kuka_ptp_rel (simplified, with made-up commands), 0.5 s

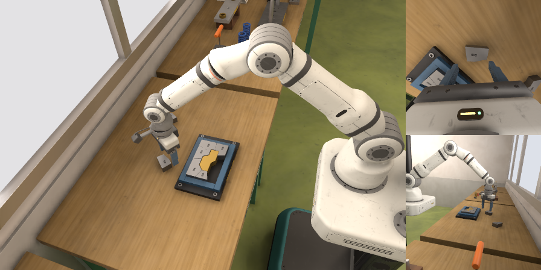R joints -9 45 85 -1 50 135, 668 90 876, 0 -1 -100, 81 -58 0, 72. Torso joints 485. Camera 286 664 1720, 26 -61 -75, -94 -32 -7

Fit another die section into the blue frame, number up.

PTP_REL {A1 -0.06, A2 2.43, A3 -3.54, A4 0.61, A5 1.45, A6 3.91}
